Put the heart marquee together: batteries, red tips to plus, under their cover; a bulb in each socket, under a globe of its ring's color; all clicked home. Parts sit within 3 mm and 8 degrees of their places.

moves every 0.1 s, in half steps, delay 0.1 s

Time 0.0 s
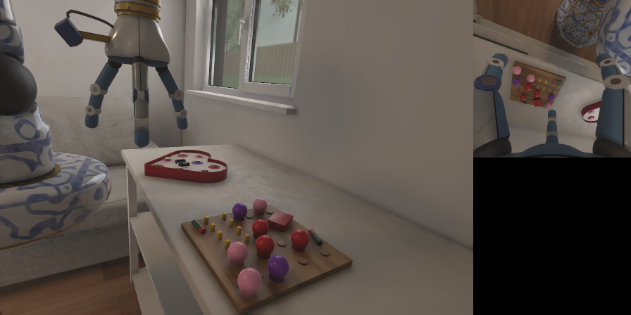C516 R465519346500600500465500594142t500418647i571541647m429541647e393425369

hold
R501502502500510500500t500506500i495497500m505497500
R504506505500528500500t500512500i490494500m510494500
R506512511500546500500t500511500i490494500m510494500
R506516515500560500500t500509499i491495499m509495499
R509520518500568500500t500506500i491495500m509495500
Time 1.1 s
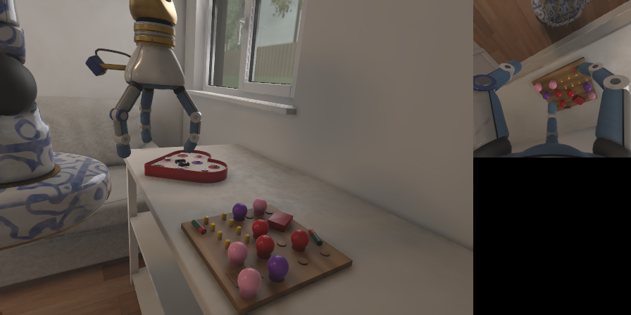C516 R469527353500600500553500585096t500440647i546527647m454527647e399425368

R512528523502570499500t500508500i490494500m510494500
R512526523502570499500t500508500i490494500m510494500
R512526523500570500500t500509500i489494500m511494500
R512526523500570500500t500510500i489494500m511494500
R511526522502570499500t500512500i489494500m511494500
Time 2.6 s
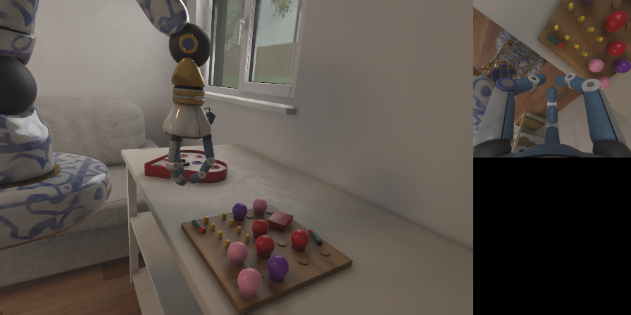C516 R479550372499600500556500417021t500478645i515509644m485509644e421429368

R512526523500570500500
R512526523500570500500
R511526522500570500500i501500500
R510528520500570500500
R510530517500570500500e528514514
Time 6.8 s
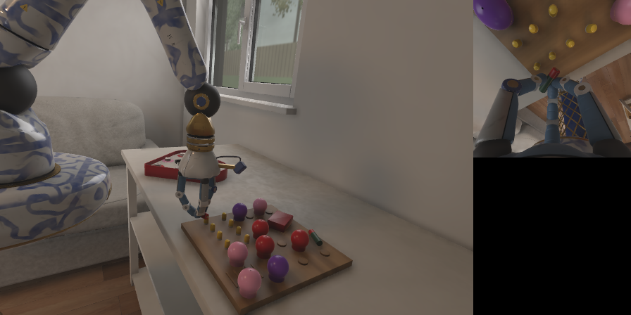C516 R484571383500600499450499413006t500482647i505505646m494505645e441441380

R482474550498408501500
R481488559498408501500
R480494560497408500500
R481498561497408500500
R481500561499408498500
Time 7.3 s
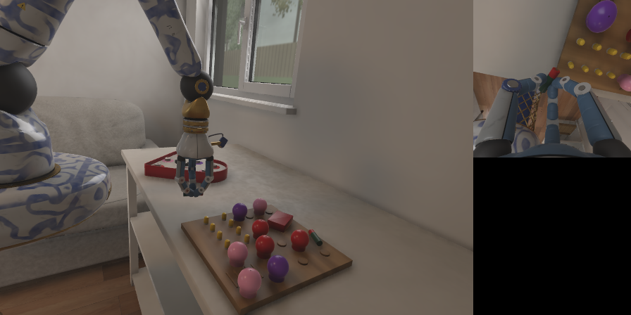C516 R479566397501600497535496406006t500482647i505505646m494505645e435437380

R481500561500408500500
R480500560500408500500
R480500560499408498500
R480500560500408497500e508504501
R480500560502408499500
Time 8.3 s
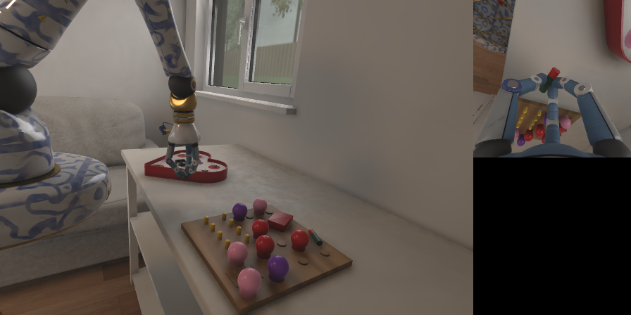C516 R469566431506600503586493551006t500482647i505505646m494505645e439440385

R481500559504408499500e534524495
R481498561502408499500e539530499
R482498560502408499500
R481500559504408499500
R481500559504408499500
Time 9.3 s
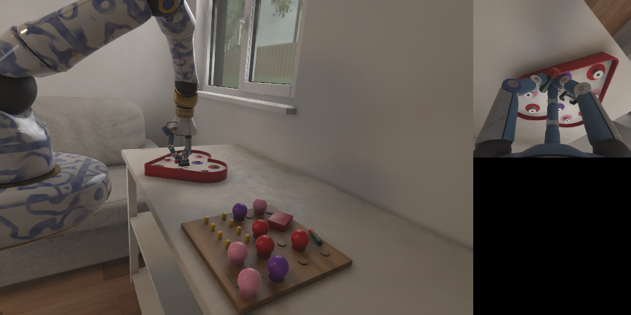C516 R459566464493599508435489575006t500482647i505505646m494505645e459459389

R481500561503408500500
R479500563503406500500
R481502561501406502500
R481504559501408502500
R484508552503414500500
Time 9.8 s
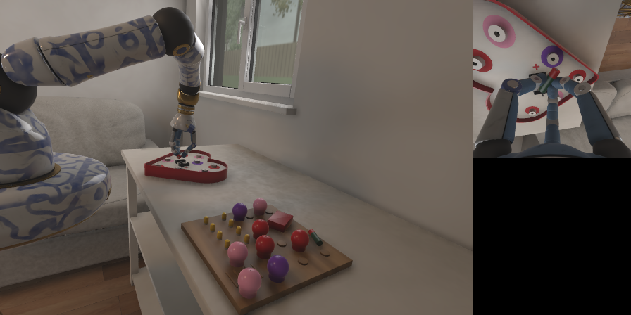C516 R453567481487599499401487498006t500482647i505505646m494505645e463476403

R486512542503422500500
R490514527500444500500e490536537
R495514514500468500500
R498510504502486499500
R500506500
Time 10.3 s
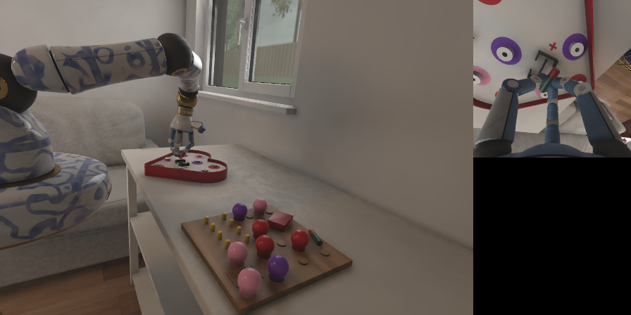C516 R451570489488599492416486448006t500482647i505505646m494505645e461487415

hold
R502502499
hold
hold
hold
R503508500500498500500
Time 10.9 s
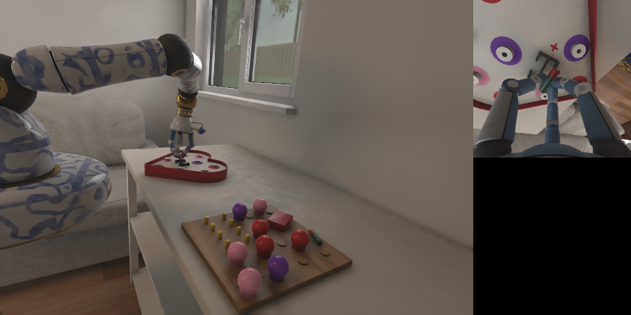C516 R451571489488599493416486447006t500482647i505505646m494505645e461487415

R506516501
R506518501
R503516500
R500514500
R498512501
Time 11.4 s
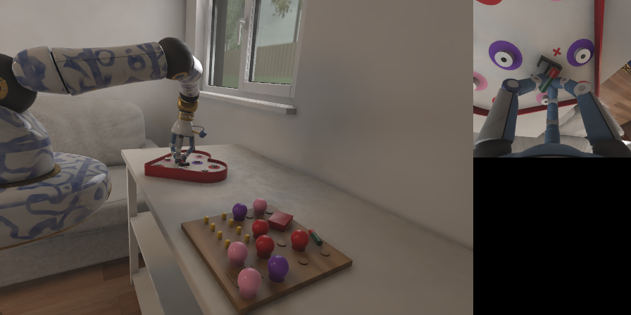C516 R452575489488599493417486447006t500482647i505505646m494505645e461490416

R497508500
hold
R500502500
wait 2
R499498498t500513494i489491491m510493493
R499494498t500505498i502498498m499499499
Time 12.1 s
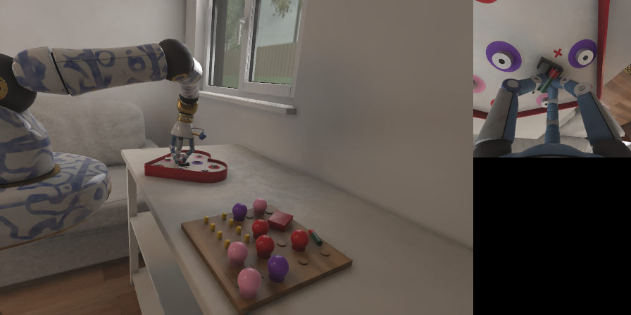C516 R452576489488599493417486447006t500482647i505505646m494505645e461490416

R499490498t500500499i511504500m491504501
R500486500t500499500i511504501m490504502
R505484504t500499500i510504502m491504502
R510484507t500499500i505502501
R514492509
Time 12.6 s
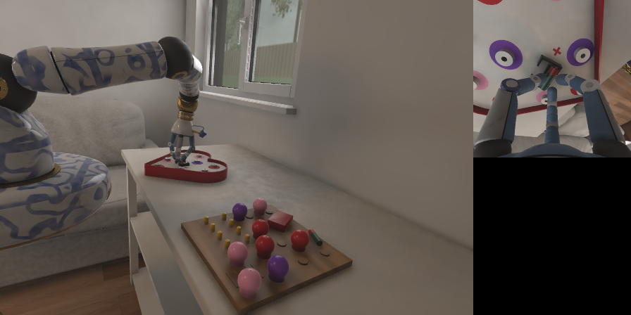C516 R452574489488599493417486447019t500481647i515509646m485509646e461488416

R514502509
R509512506
R504518502
R502520499
R500520500m501500500
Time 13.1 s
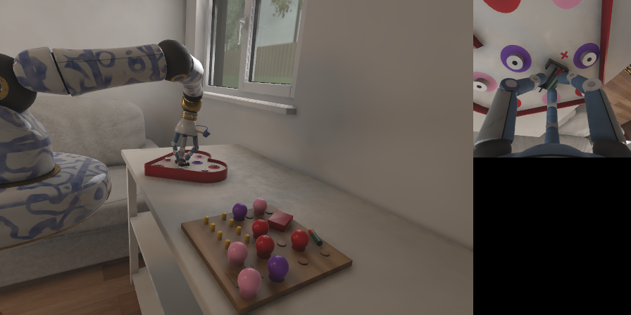C516 R455574491488599493417486447023t500481647i517509646m483509646e460490417

R500516500i499501501
hold
hold
R502506499t500494500i505504502m495503501
R502496499i506505502m494504501
R504482495i507505502m493504501
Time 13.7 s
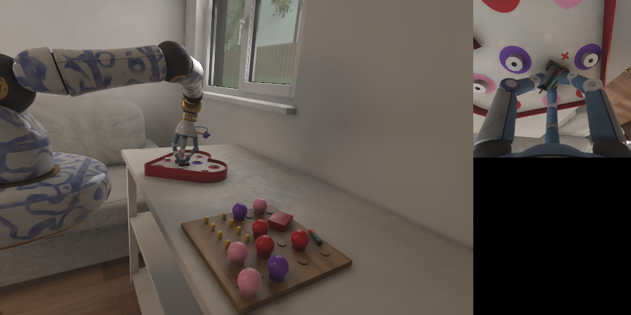C516 R455575491488599493417486447024t500480647i517510646m483510646e460491417

R509468488500502500500i506504501m496502500e508488484
R524466472500518500500i501500500m499500500
R541470455502538499500i499499499m501499500
R559480434500556497500
R567492423499568498500
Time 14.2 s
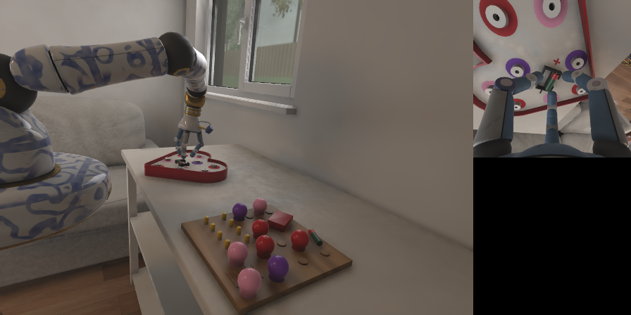C516 R460568485488599495410487459036t500475647i523514647m477513647e463485410

R573498421499574498500
R575500420499574498500e519474419
R573500421499574498500
R573500421499574498500
R572498419499574498500
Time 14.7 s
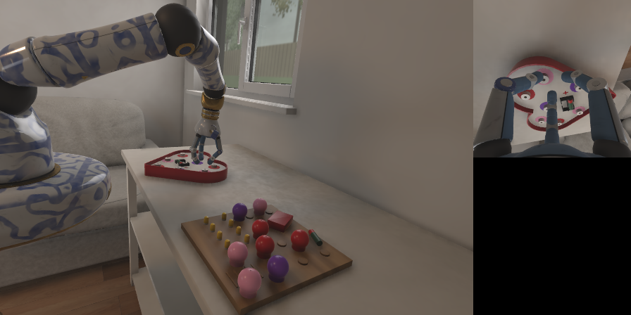C516 R479567464490599503404489525035t500475647i522513647m478513647e469476388

R572498419499574498500
R573500421496574498500
R573500421496572498500e497484455
R573500421496574498500e496488458
R573500421497574500500
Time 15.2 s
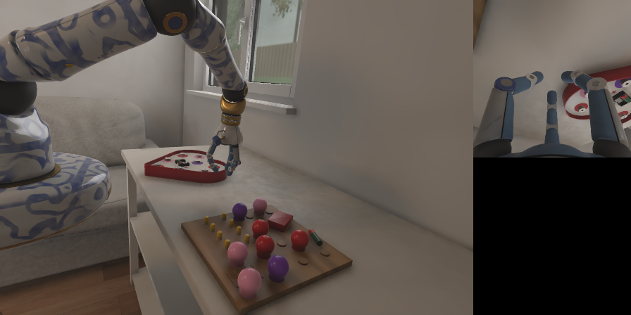C516 R499567442495600507442492581035t500475647i522513647m478513647e468470373

R573500421497574500500
R573500421497574500500
R573500421497574500500
R572500422496572501500
R572500422496572501500
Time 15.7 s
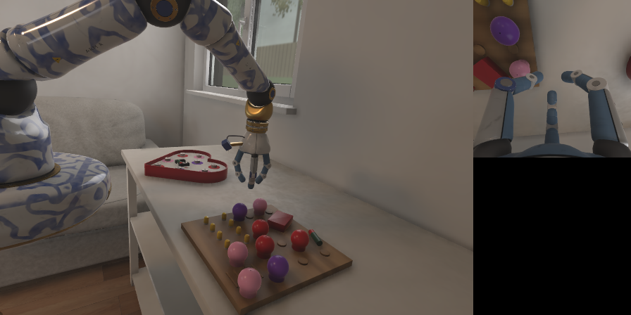C516 R519567420500600506509494599035t500475647i522513647m478513647e468468365

R575500423496574501500e511522487
R573500421496574501500
R573500421497574500500
R573500424498572501500
R573502424498572501500
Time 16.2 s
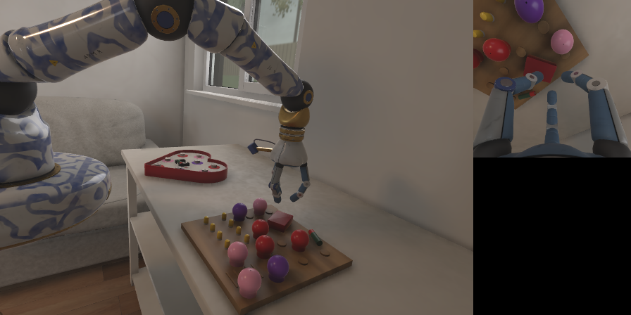C516 R539567399501600502571498571035t500475647i522513647m478513647e471474363

R565502433497568502500
R550502443497562502500
R536504461498544501500
R524506475500526500500
R512508489499512498500
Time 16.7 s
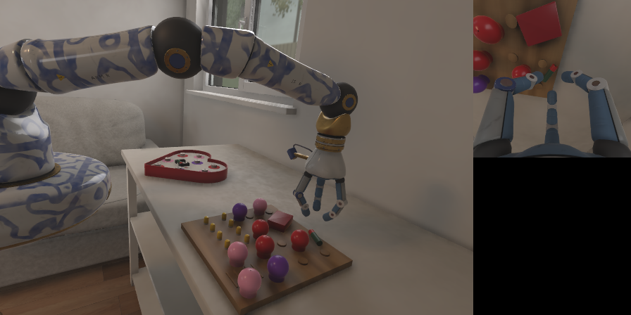C516 R555568381499600500598501517035t500475647i522513647m478513647e477491366

R503506498
R500504500
hold
hold
R500500500
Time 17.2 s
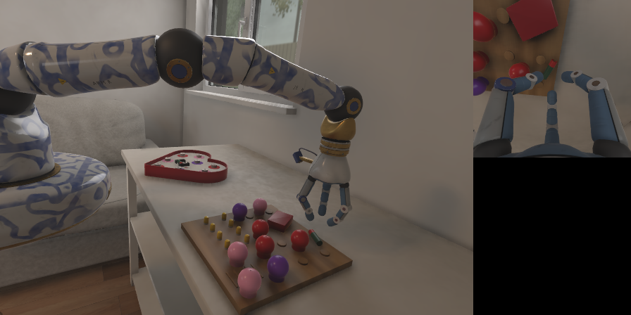C516 R556569380500600500599500514035t500475647i522513647m478513647e477492366

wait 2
R499524498t500505500i496497500m505497500
R499548496500502500500
R499554496t500505500i496497500m505497500
R499544498t500505500i495497500m505497500
R498530501t500505500i495497500m505497500
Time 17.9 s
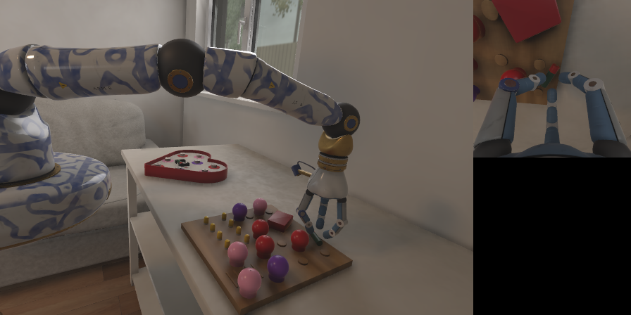C516 R555579380500600500599500514024t500480647i518510647m483510647e477496366

R501514502t500505500i495497500m505497500
R500506500t500500499i495497500m506497500
Rt500500499i495497499m506496499
Ri494496499m506496499
R500502500t500500501i495496499m502498499
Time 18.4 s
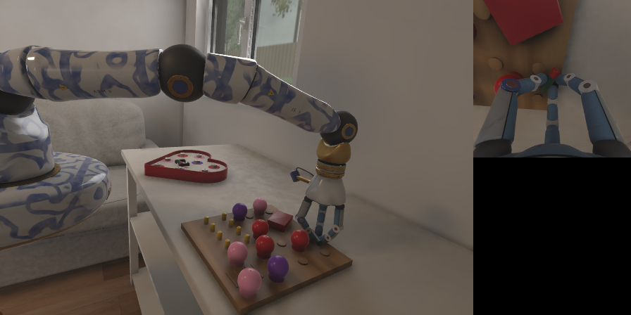C516 R555581380500600500599500514014t500481646i512508647m490507648e478498366

Ri495496499
Ri495496499
Ri494496499
Rt500500499i494495499
Rt500507497i492494494m508494495
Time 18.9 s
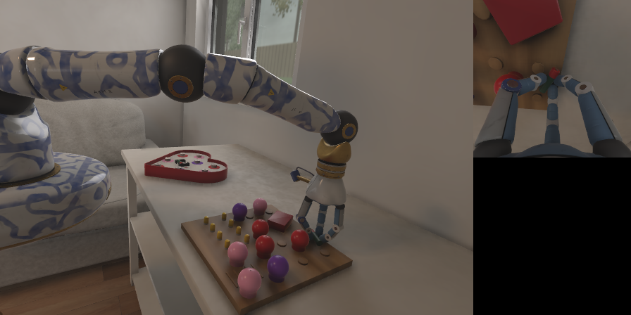C516 R555581380500600500599500514012t500481647i508507648m490507648e478498366

R500502500t500513494i486489489m516490490
R499492498t500519491i481486484m520487485
R500476500500498500500i482487486m518488487
R497454502500484497500
R492440509502466496500
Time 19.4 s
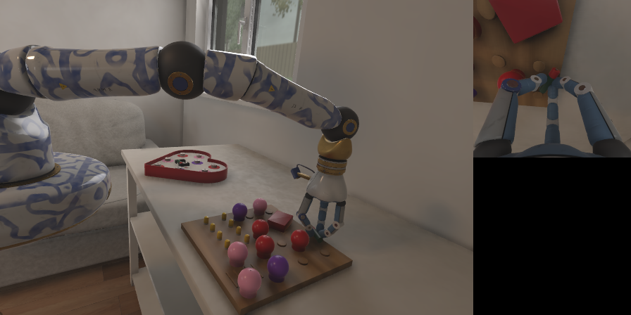C516 R555578380500600500599500516006t500482647i505505646m494505645e478497366

R469442533502448496500e479426475
R446458558501436494500e473416473
R430476574502432493500e471420484
R428490578505432496500e473442490
R428498578505432496500e480458493
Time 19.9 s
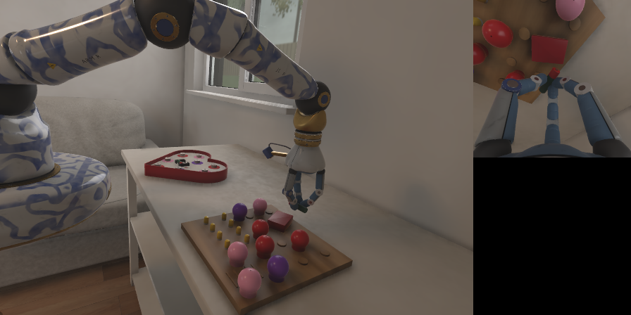C516 R543567393505600503577494564006t500482647i505505646m494505645e472477361

R427500579506430498500e484468495
R427498579506432498500e488478497
R429498579507432500500
R428500578507432500500
R428500578507432500500
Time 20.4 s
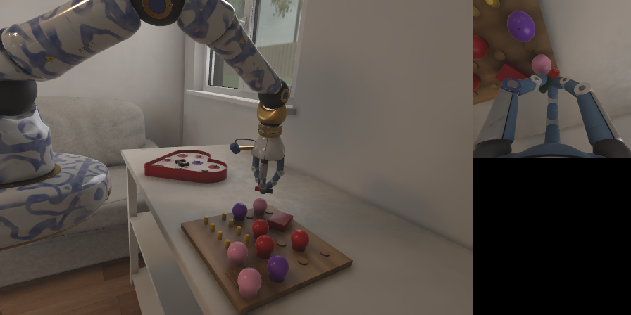C516 R524567415503599511522489597006t500482647i505505646m494505645e467468360

R429500579508432501500
R429500579508432501500
R429500579507432502500
R429498579507432502500e515526524
R429498579506430505500
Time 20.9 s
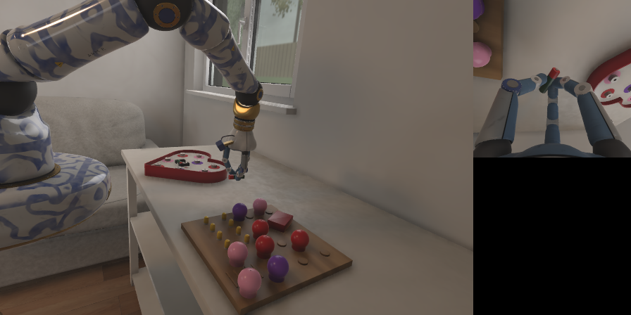C516 R503567439492598516453482587006t500482647i505505646m494505645e469471366

R430500577506432505500
R429500579506432505500
R431500581504432505500
R429500579504432505500
R429500579505432506500
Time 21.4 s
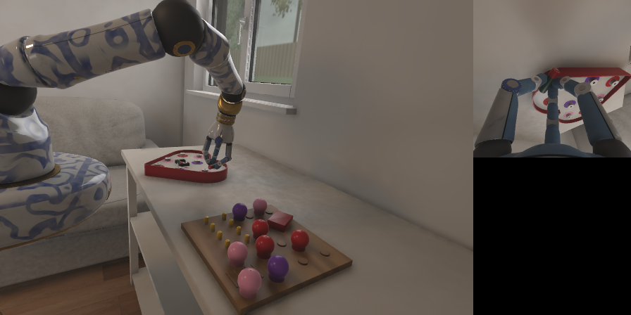C516 R485567459479597511414476546006t500482647i505505646m494505645e472478378

R429498579503432508500e494544586
R429500582500432507500e484548599
R429502582500432507500
R429502579501434504500
R438506568501436504500
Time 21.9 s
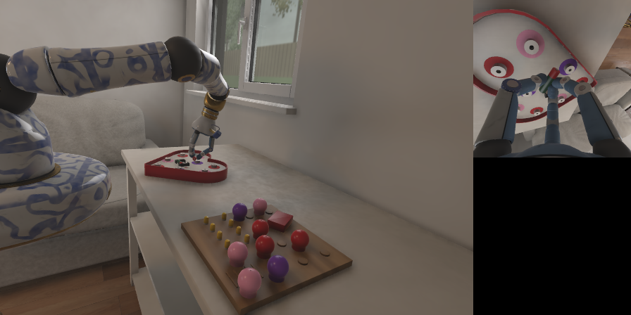C516 R466567481469595495406469485006t500482647i505505646m494505645e468490403

R450512557499442506500
R468516538500460503500
R483516520500476500500
R495512506
R498510501
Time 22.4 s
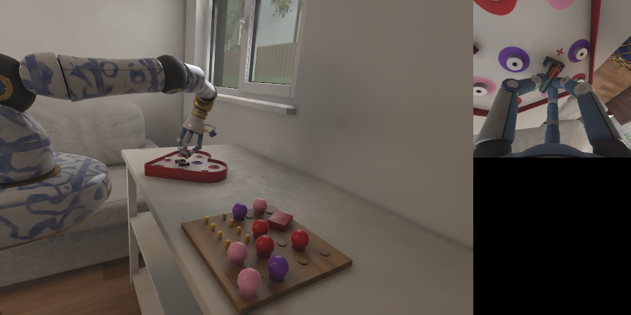C516 R456571491471594482420466451006t500482647i505505646m494505645e456498424

R500506500500500500500
hold
hold
hold
hold
R499504498500498500500
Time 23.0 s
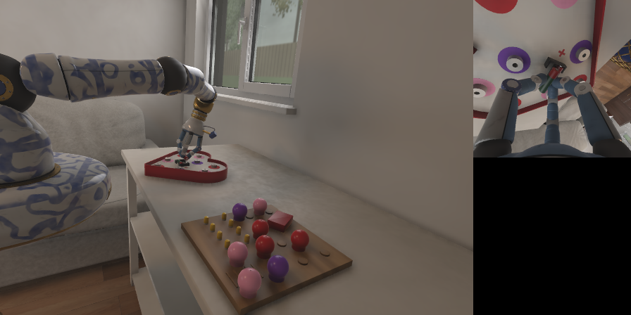C516 R456572491471594482420466450006t500482647i505505646m494505645e456499425

R497510500
R497514500500498500500
R500514500
R500514500
R500512500
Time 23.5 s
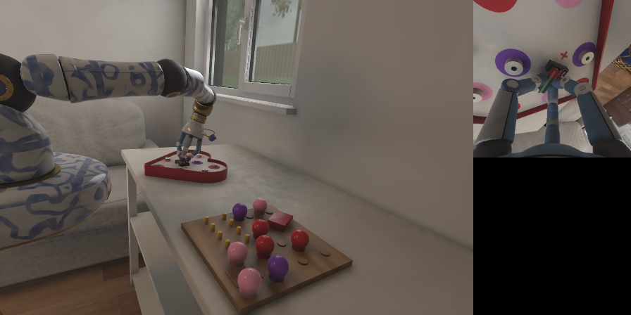C516 R456575491471594481421466449006t500482647i505505646m494505645e456501425

R499508498
hold
hold
R496500498t500516492i485489488m515490489
R495498496t500509496i495495495m505495496
R496494498t500502499i507502500m494502500
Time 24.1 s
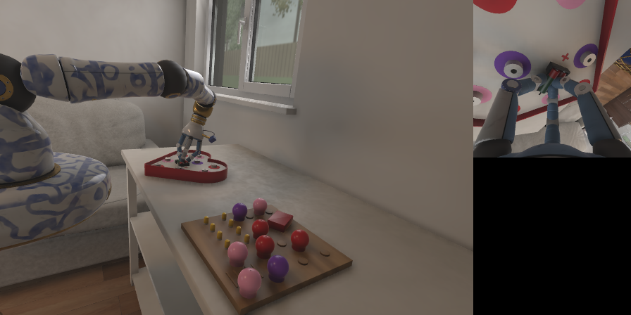C516 R456576491471594482421466449006t500482647i505505645m494505645e456501425

R497490500t500499500i511505502m490505502
R505484504i511504502m489504502
R513484508i508503501m492503502
R516492511i503501500m497501501
R514502509
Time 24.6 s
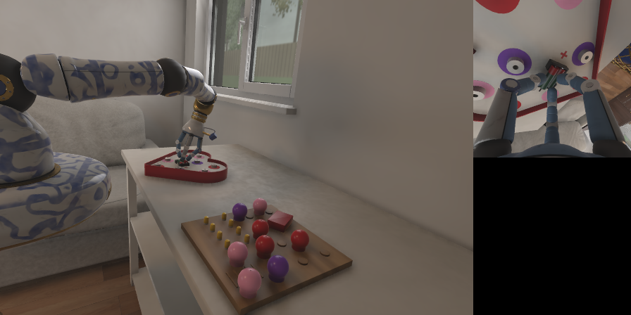C516 R457573492471594482421466449022t500481647i516509647m484509647e455500426

R509512506
R503520500
R500520500
R500520500
Rm501500500
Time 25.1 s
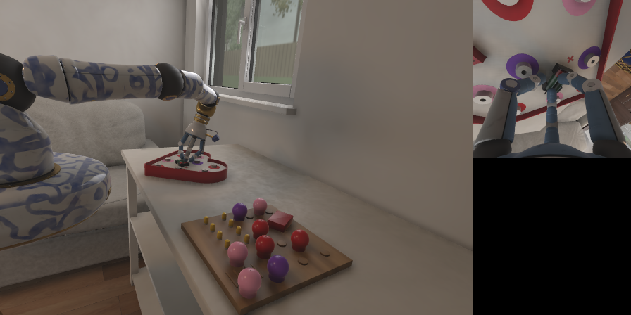C516 R459575493471594482421466449023t500480647i516510646m483510647e453503428

hold
R499516498m501499500
Ri500499501
R499514498t500497500i504500502m498501500
R499506498t500491500i510504502m493504500
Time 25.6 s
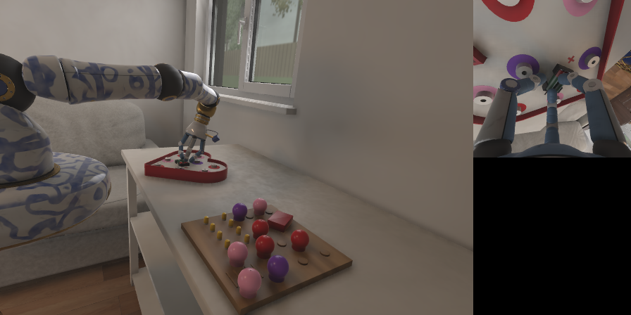C516 R459575493471594482421465449023t500480647i516510646m482510646e453503429

R499496498t500486500i517508502m486508500
R502482496t500483500i525512501m479512500
R509468488502502499500t500479500i524513499m481511500e517482480
R525466469502516499500t500480499i512507499m489507500
R539470449502534496500t500488499i503503499
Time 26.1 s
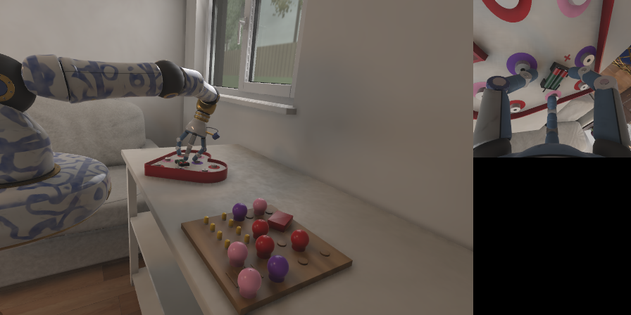C516 R460571491471594482420466451071t500458647i540522647m462522646e457499423

R554480428502550493500t500498500i498500500m499501500
R561492415501562494500t500503500
R565498410501566494500
R565498410500566493500t500502500e535462385
R564498411500566493500e522464392
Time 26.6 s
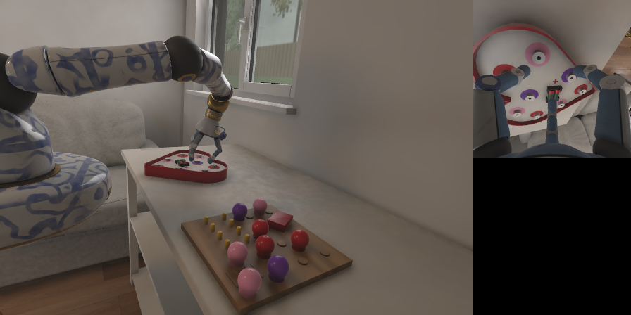C516 R474568473472596497404472492077t500453646i540523646m460523646e470488399

R565498413500566493500e510460403
R565500413497566492500e501462414
R565500413495566494500
R565500413495566494500
R564498415494564495500
